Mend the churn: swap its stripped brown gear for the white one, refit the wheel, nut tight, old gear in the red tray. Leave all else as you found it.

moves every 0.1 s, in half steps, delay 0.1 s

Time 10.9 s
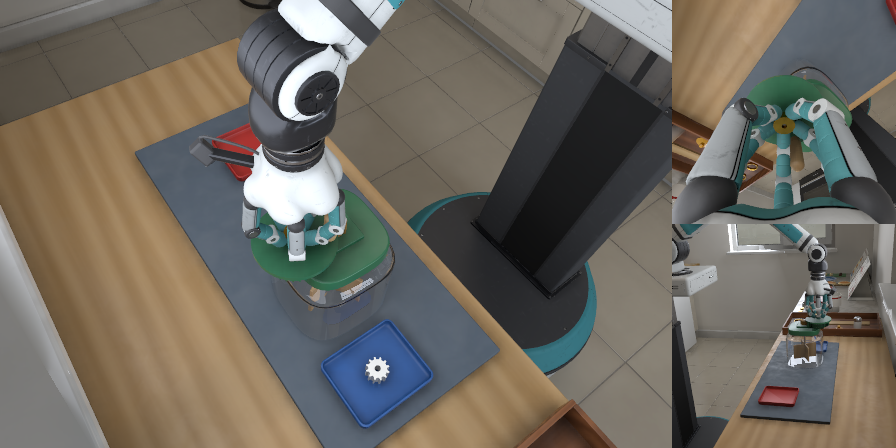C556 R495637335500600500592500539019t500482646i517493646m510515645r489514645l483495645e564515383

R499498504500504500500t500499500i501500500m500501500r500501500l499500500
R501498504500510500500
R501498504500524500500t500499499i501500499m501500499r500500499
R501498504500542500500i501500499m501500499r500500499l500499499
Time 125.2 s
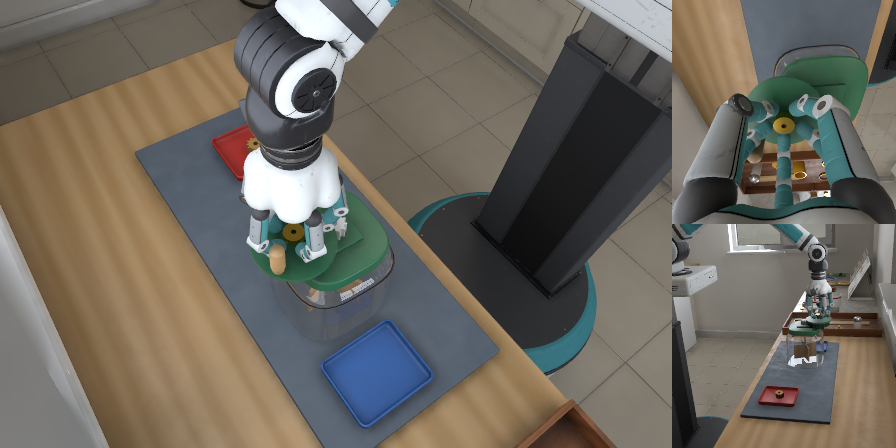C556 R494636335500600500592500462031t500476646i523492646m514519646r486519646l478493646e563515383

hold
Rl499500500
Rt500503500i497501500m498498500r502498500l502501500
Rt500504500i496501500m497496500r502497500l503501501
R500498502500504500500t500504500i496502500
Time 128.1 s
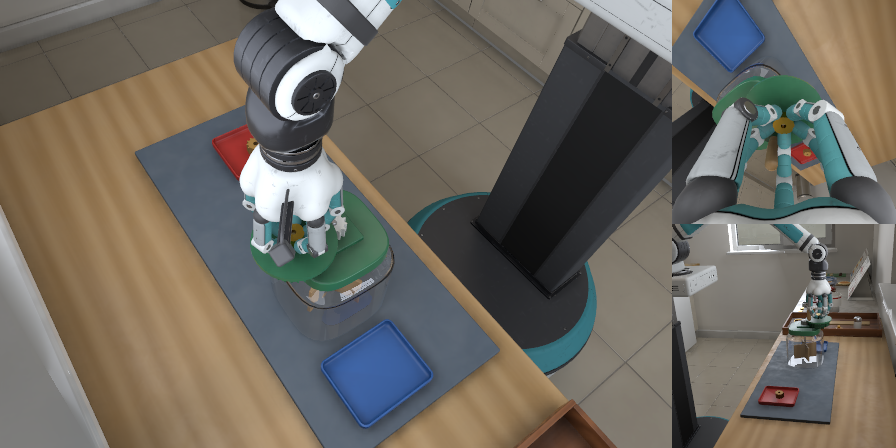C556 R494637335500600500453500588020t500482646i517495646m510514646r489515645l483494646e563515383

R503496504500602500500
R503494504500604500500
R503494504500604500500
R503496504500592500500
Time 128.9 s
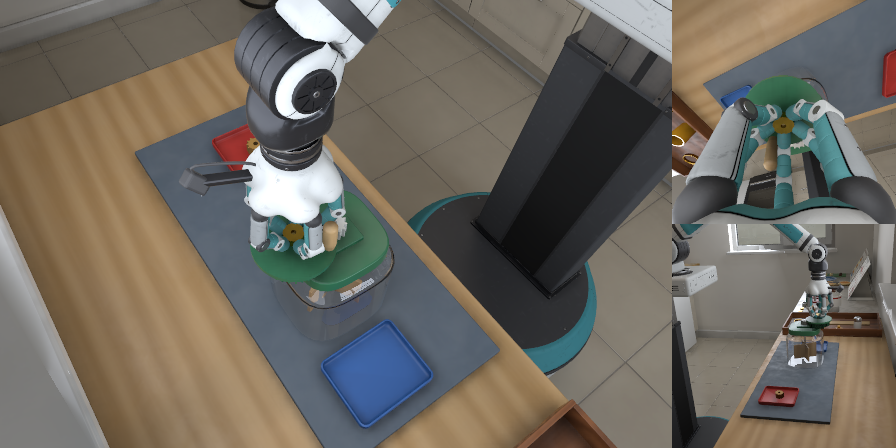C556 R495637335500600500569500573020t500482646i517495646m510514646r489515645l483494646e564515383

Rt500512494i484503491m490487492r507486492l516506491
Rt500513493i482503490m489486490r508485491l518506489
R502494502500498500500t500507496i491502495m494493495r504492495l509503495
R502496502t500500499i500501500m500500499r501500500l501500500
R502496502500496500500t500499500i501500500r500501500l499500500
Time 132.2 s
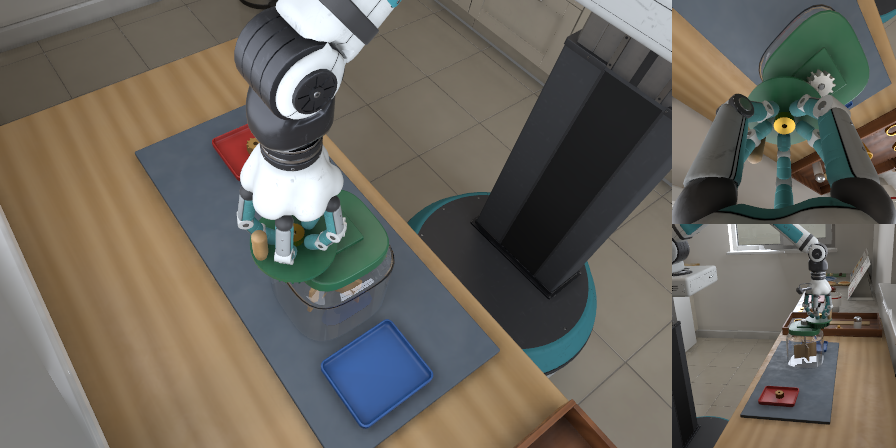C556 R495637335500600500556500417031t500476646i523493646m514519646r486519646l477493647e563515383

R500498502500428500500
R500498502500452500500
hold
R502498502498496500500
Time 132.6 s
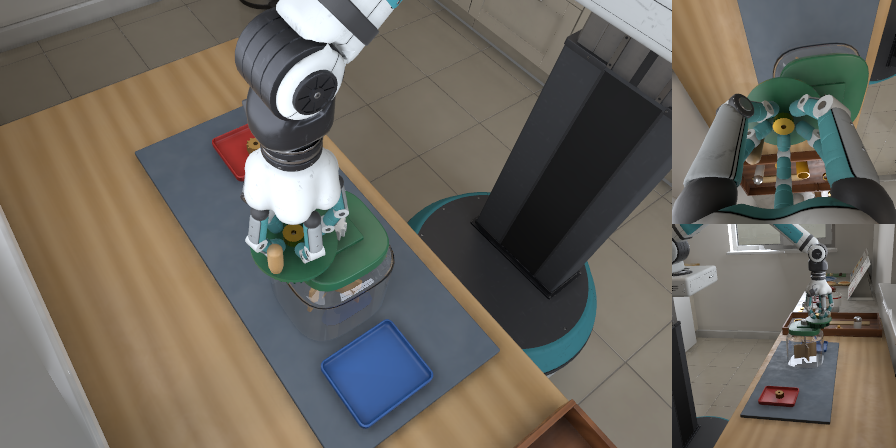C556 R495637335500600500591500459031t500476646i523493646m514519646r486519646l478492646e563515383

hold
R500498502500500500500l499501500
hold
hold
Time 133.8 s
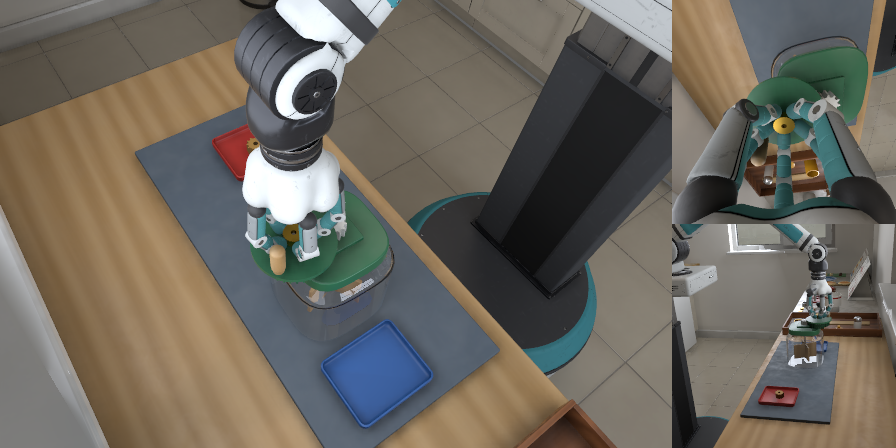C556 R495637335500600500582500443023t500481647i518494647m512516647r488516646l481494647e563515383

R500498502500598500500t500517491i480508487m487483487r512483488l522507486
R500498502500600500500t500517491i479508486m487482486r513482487l523507485
R500496502498600500500t500516491r511481487
R500496502498600500500
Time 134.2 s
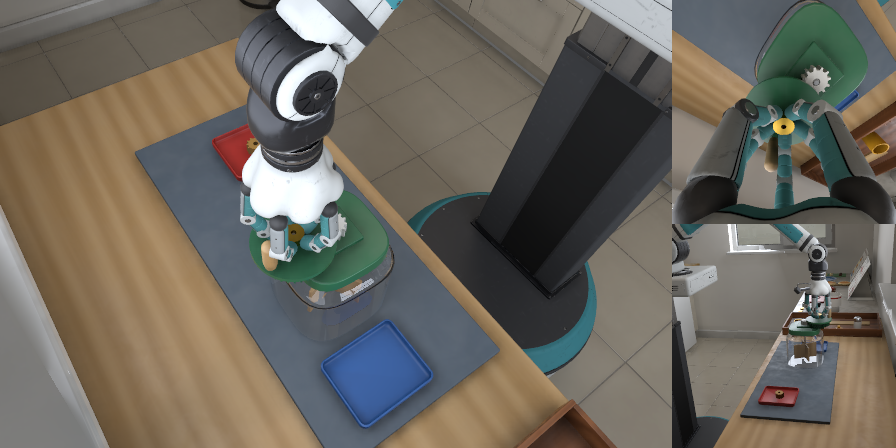C556 R495637335500600500525500403020t500483646i516494646m511514646r490516645l482495646e563515383

R500496502500600500500m486483486l521506487
R500496502500598500500i480509486
R500496502500598500500
R501496504500600500500
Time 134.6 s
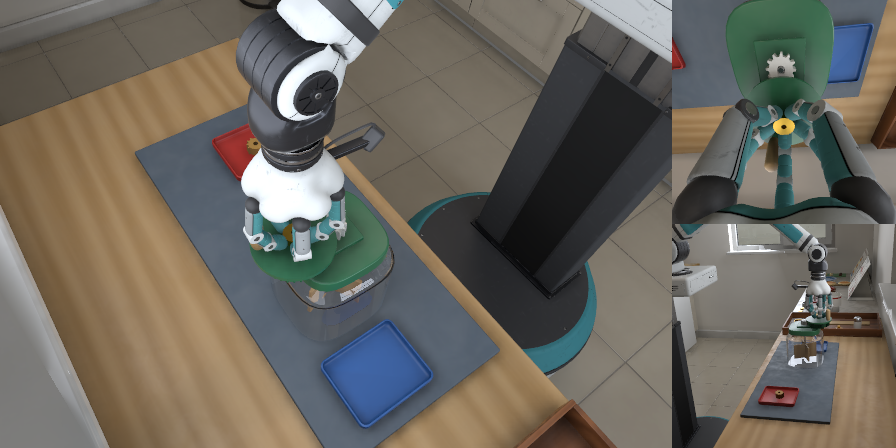C556 R495637335500600500452500412019t500483646i516494646m511514646r490516645l482495646e564515383

R501496504500600500500
R501496504500600500500r510480487
R501496504500600500500
R501496504500600500500
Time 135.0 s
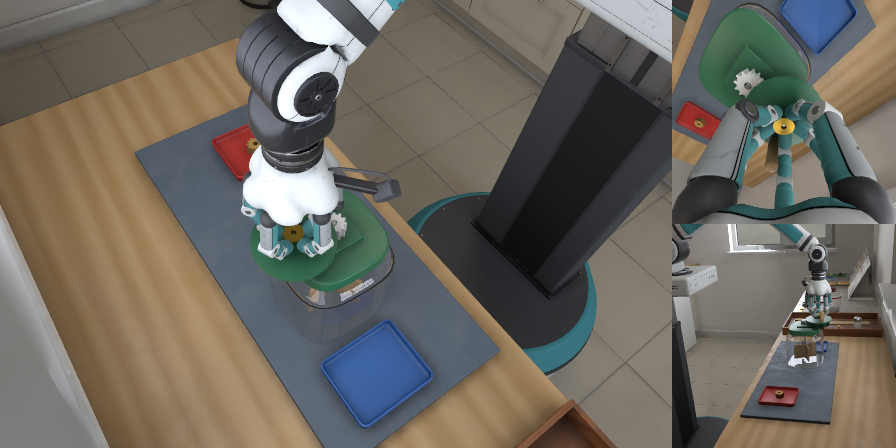C556 R495637335500600500405500469019t500483646i516494646m511515646r490516645l483494646e564515383

R501496506500600500500
R501496506500600500500i481510487m487482486r510480487
R501496506500600500500
R501496506500598502500
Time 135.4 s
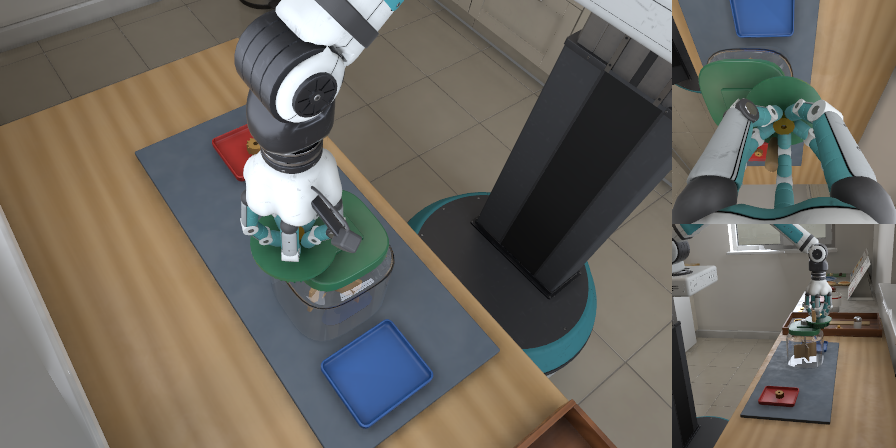C556 R495637335500600500409500543019t500483646i516494646m511515646r490515645l483494646e563515383

R501496506500586502500
R501496506500574500500
R501496506500562500500
R503496506500554500500
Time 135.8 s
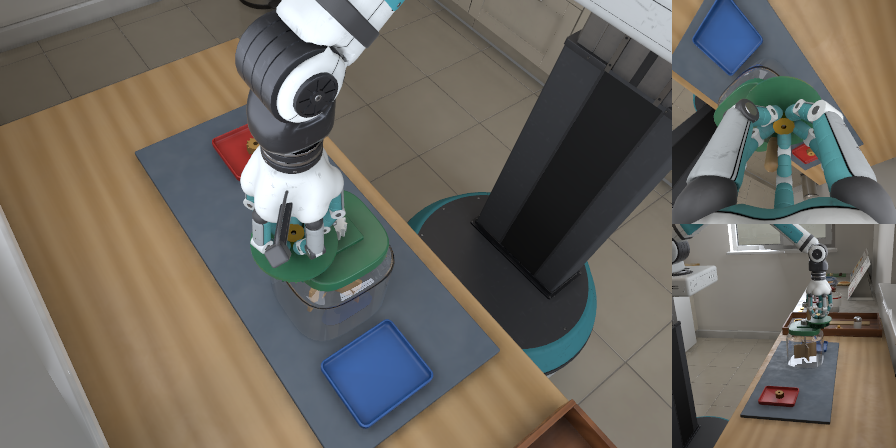C556 R494637335500600500454500589019t500483646i516494646m510514646r490515645l483494646e563515383

R503496506500548500500
R503496506500542500500
R503496506500540500500r508479487l521507487
R503496506500538500500
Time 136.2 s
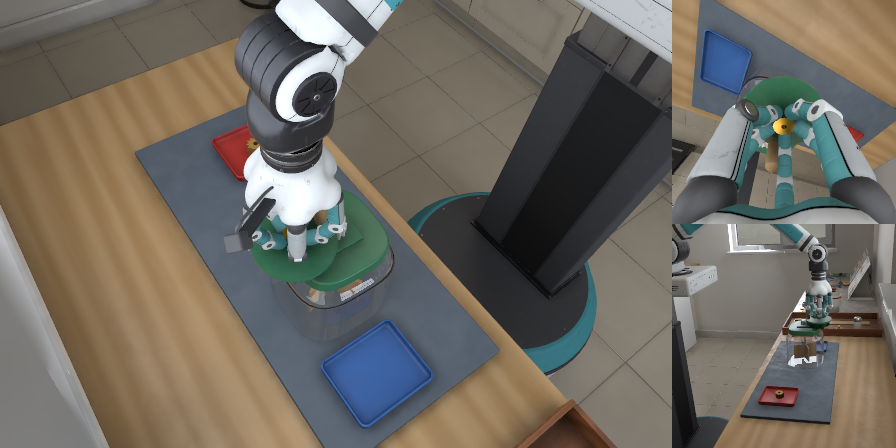C556 R494637335500600500489500599019t500483646i516493646m512514645r491516645l482495646e563515383

R501496506500534500500i481513486m485484486l521505487
R501496506500530500500
R503496506500528500500m484485486r506478486l521503487
R503496504500526500500
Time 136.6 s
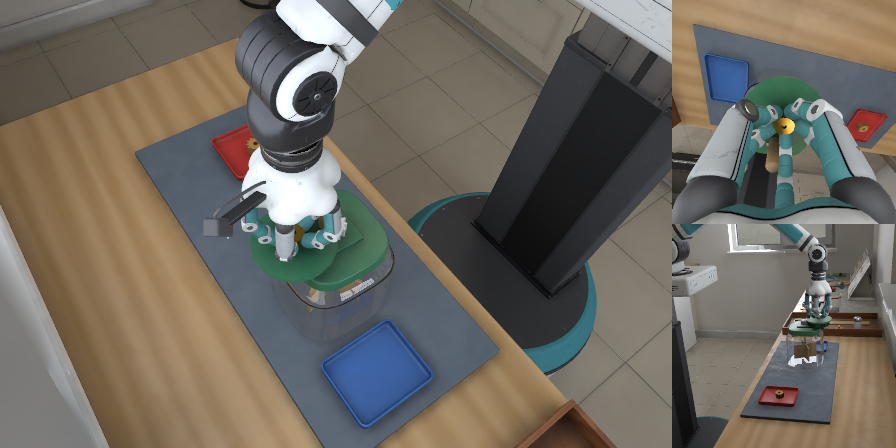C556 R494637335500600500515500599019t500483646i516493646m512513645r491516645l482496645e563515383

R503496504500516500500i482515486r505477487l521502488
hold
Rm483486487r504477487l522501488
hold
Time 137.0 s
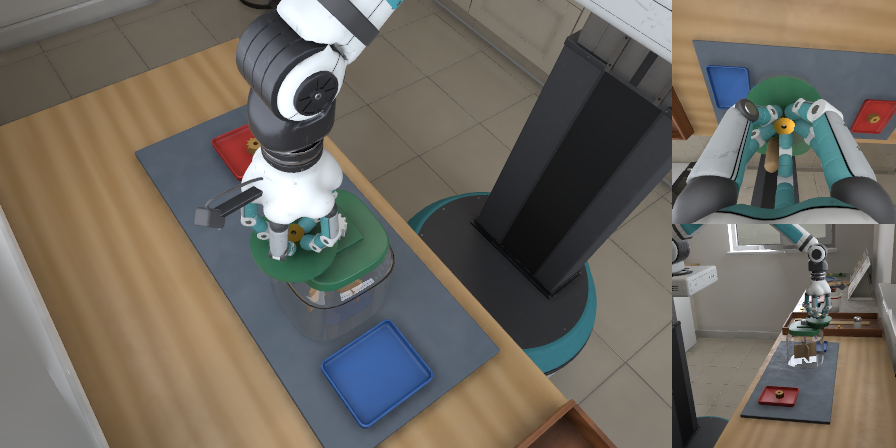C556 R495637335500600500526500596019t500483646i516494646m513513645r492516645l483496645e564515383

R501496504500504500500i480510487m482487487r503477487
R501496504500510500500
R501496504500516500500i480508487l522501487
R503496504500518500500
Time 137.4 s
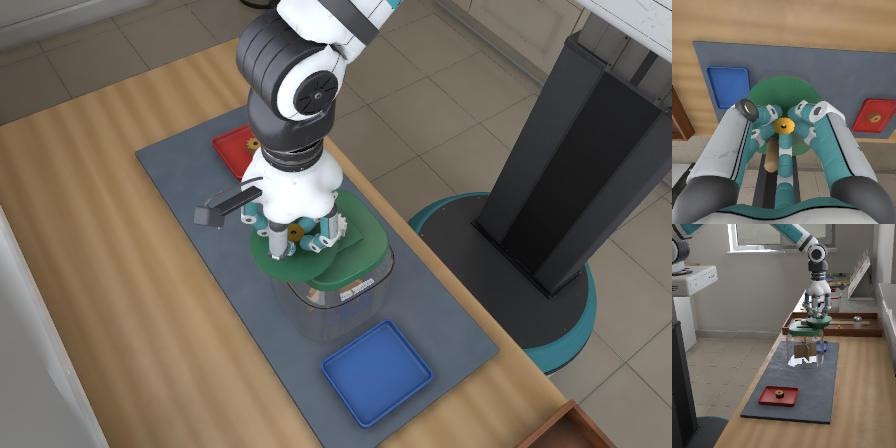C556 R495637335500600500528500596019t500482646i517497646m512513645r492516645l483496646e564515383

R503496504502516500500
R503496504502512500500i481509487m482489488r502476487l523500486
R502496502500506500500
hold
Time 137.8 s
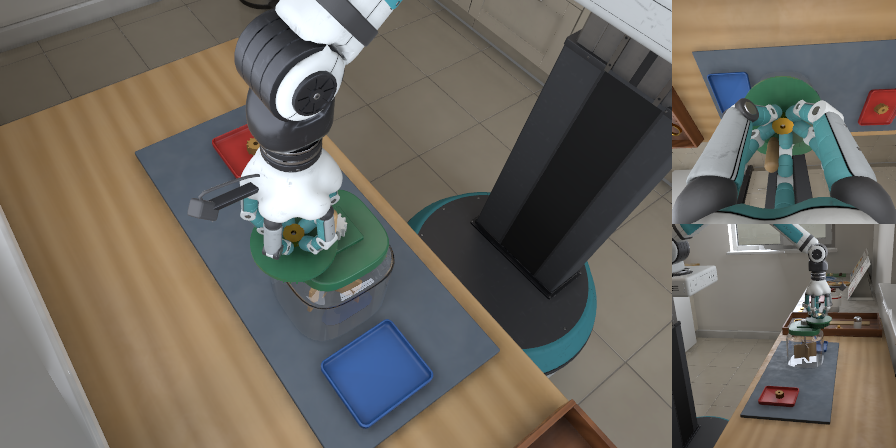C556 R494637335500600500538500593019t500482646i516495645m512512645r491516645l481496646e563515383

Rt501517490m482490489l524499486
Rt500513493i487507491m489491492r505482490l519499490
R504494501t500505498i495503498m495497498r501493498l507500498
Rt500499500i501500500m501500500r499500500l499500500
R502492502m500501500r499500500
Rt500500499r498500499
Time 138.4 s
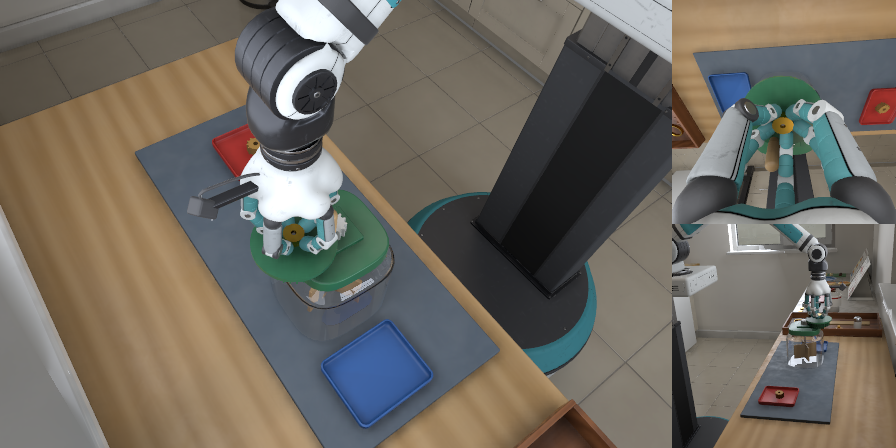C556 R494637335500600500538500592021t500481647i517494646m513512646r492517646l480496647e564515383

R502494502t500500499i500500499m499501499r499500499l500499499
R502492502t500498499i502500499m501502499r498502499l497499499
R502482502t500493500i507498500m503507500r494506501l494497500
R502470502t500489500i512496500m506512500r492508501l491496501
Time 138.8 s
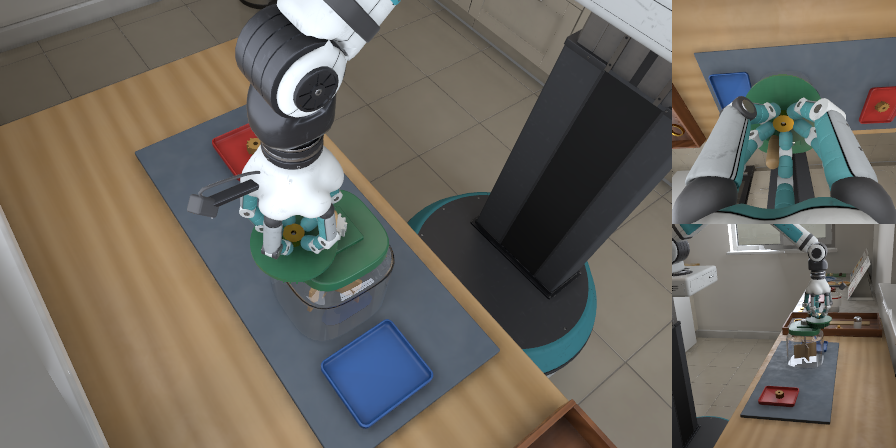C556 R495636335500600500539500592024t500479646i519494646m514514645r490518645l479495646e564515383

R500456502t500488500i513495501m507513501r489511501l489495501
R503446504t500489500i512495500m507512501r487513500l489495500
R507432509t500489500i511496501m507510501r490511501l488495500
R518426515t500489500i511496500m506510501r493509501l488495500
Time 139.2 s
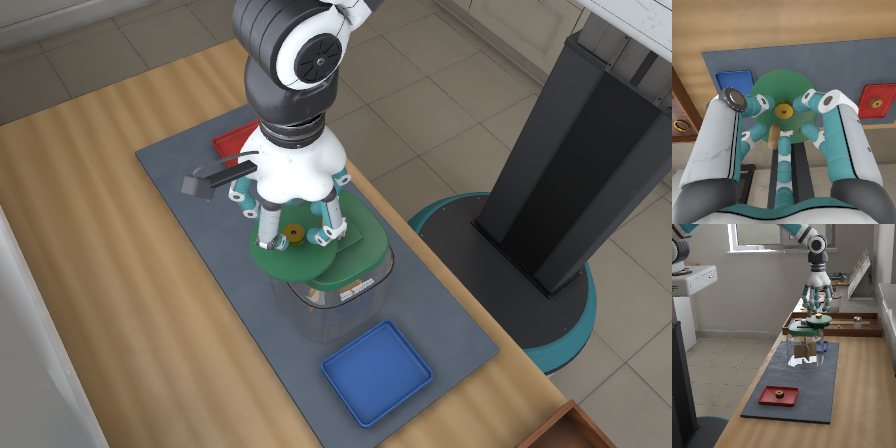C556 R495627335500600500539500592052t500466646i531490646m520526646r480529646l469491646e567510385

R537434529t500489500i512496500m507510500r495508500l488496500
R552450539t500490500i510497500m506509500r495507500l490497500
R557460542i507498500r497504500l494498500
R550466537
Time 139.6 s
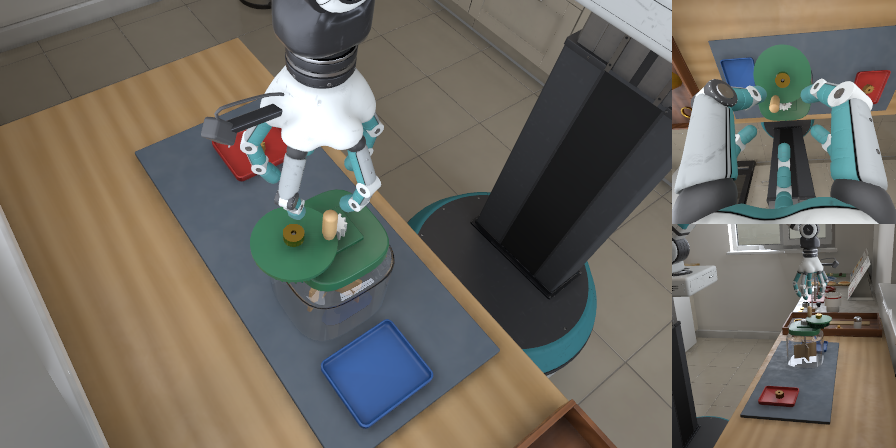C556 R502613340499600500539500592079t500453646i544485646m528538646r472539646l455486647e575499391

R537476529
R525486519
R512492510
hold
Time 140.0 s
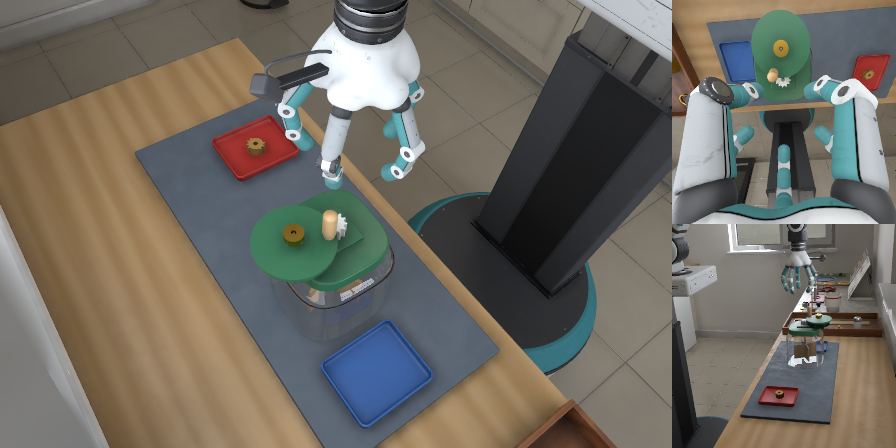C556 R511608346499600500539500592085t500449646i547484646m530541646r470541647l453485646e583492396

R501498504
hold
hold
hold
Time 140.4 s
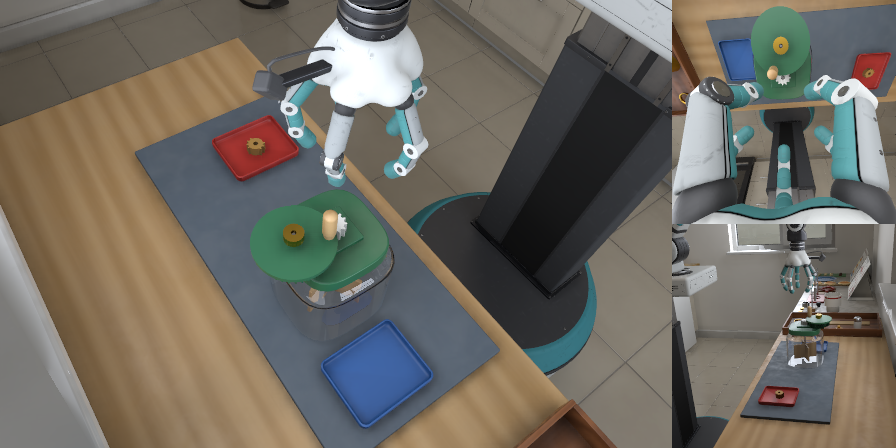C556 R511608347500600500539500592085t500449646i548484646m530541646r470541647l453485646e583492396

hold
hold
hold
hold
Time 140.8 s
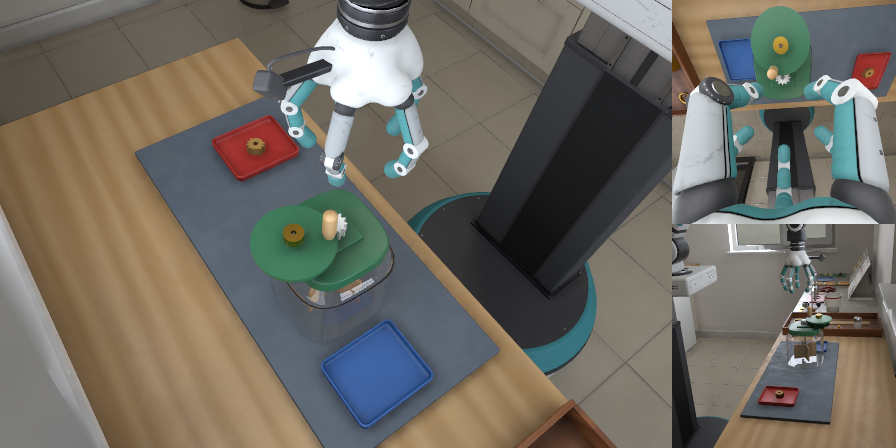C556 R511608347500600500539500592085t500449646i548484646m530541646r470541647l453485646e583492396

hold
hold
hold
hold
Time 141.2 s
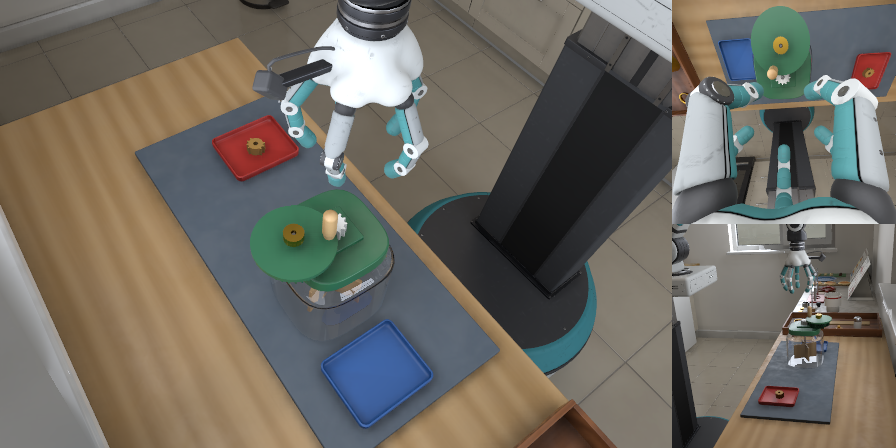C556 R511608347500600500539500592085t500449646i548484646m530541646r470541647l453485646e583492396

done
